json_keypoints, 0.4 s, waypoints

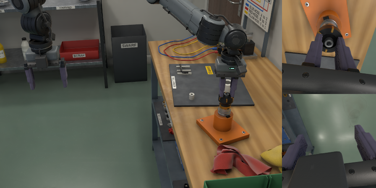R 531 -64 253, 0 0 -100, 0 -100 0, 94. L 539 542 171, 0 0 -100, -16 -99 0, 27. Base. Camera 1476 160 764, -85 7 -52, 10 99 -3
{"right": {"points": [530.8, -64.1, 372.7, 530.9, -7.1, 252.7, 530.8, -121.1, 252.7]}, "left": {"points": [539.2, 542.4, 291.1, 535.5, 518.9, 171.2, 543.0, 565.1, 171.0]}, "base": [0.0, 0.0, 0.000]}

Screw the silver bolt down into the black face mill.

{"right": {"points": [530.6, -64.3, 372.6, 530.5, -7.3, 252.6, 530.5, -121.3, 252.5]}, "left": {"points": [538.9, 542.0, 290.8, 535.9, 518.9, 170.7, 541.1, 565.4, 170.8]}, "base": [-0.2, -0.6, 0.000]}
